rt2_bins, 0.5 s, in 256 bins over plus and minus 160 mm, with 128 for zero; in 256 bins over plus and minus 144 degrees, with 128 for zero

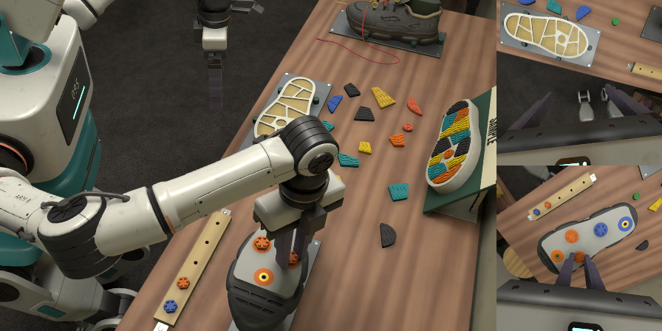R 554 -321 194, 0 0 -100, 87 49 0, 24. L 418 137 185, 0 0 -100, 0 -100 0, 128. Base. Camera 463 -767 897, 2 68 -74, 100 -1 2

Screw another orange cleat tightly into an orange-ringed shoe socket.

0 128 128 128 128 128 72 227 128 128 128 128 128 128 0 128 128 128
